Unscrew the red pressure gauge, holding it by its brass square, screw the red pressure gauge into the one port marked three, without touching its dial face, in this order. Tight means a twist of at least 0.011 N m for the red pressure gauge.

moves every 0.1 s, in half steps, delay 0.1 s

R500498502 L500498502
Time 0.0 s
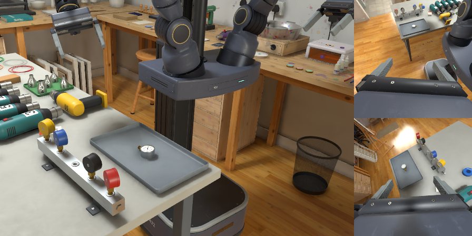C526 R433570504540567438409519462110e474486548 L611553525433566466464511593110e619491613

hold
R497500496500502502500
R492504485499502504500
R488506473499504506500
R482508462499508508500
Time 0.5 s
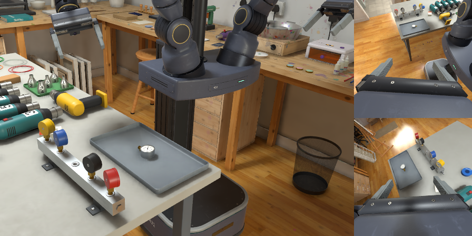C526 R433571502538568437409517463110e473486548 L611553525433566466464511593110e619491613

R479508451497510510500
R475510439496512511500
R473508427496516513500
R474504417494518513500
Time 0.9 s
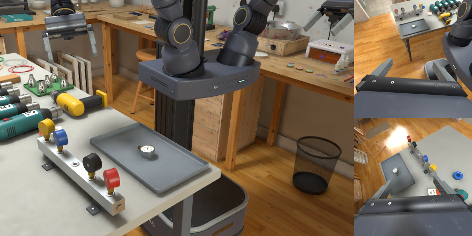C526 R428573491529569434405510469110e472487547 L611553525433566466464511593110e619491613

R477500408492522513500
R478496402490524514500
R481490398490526512500
R489484395487530508500
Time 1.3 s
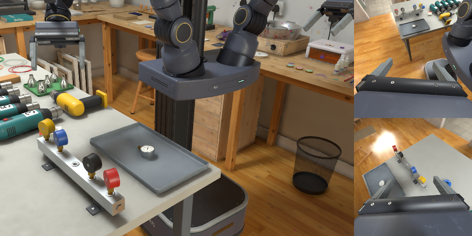C526 R423574471512568428401500484110e471488545 L611553525433566466464511593110e619491613

R497478393487534506500
R503474396486536504500
R512470403484536500500e505506477
R521468410484538498500
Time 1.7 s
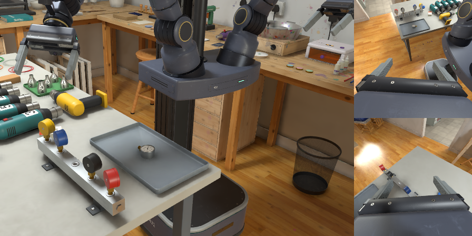C526 R421570448491561422400495508110e469489542 L611553525433566466464511593110e619491613

R534472416487538496500
R542478427489536496500
R557484431491532495500
R568496440495528495500
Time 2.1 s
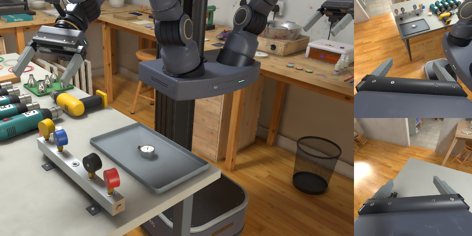C526 R428565429471554421406500535110e470491536 L611553525433566466464511593110e619491613

R577504448499524494500
R587510457503522493500e500522458
R588512469505520495500e500524458
R585514484505520495500e504524459
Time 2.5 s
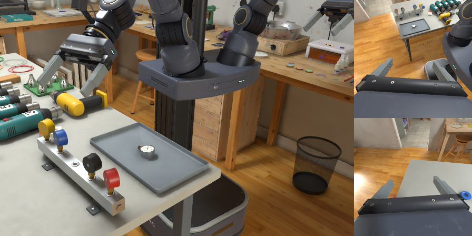C526 R444566417459555428414504552110e471495527 L611553525433566466464511593110e619491613

R588512491507518495500e508524460
R581512500509516495500e511522462
R574512509509516495500e511520466
R569510514509514495500e512518470
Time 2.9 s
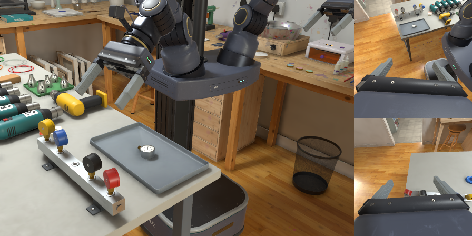C526 R463570414452561437423504563110e473500519 L611553525433566466464511593110e619491613

R561508515510510497500e510516474
R549504517508510497500e509514478
R543504518508508497500e509512480
R533502515506506497500e508510485
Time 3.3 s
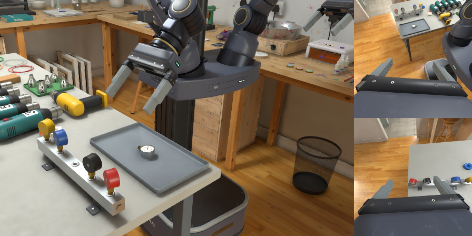C526 R476572416449567446429502570110e475503514 L611553525433566466464511593110e619491613

R524502511506504499500
R513500508504502499500
R507498505
hold
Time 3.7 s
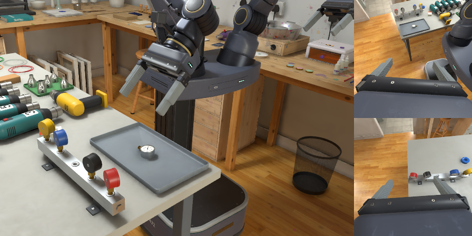C526 R482573418448570451431500573110e476504512 L611553525433566466464511593110e619491613

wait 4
R499496504
hold
hold
hold
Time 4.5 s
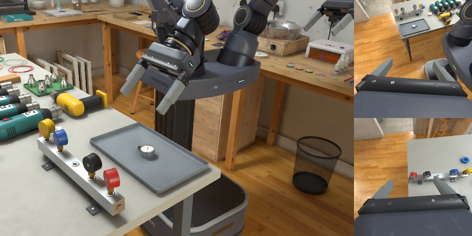C526 R482572419448570451431500573110e476504512 L611553525433566466464511593110e619491613

R500500502 L498502502
R500510502e500516498 L499512504e500514498
R498524502e500530498 L501526504e500530500
R499538504e500542498 L500538502e502542498
R501546504e499544496 L500548502e503544495
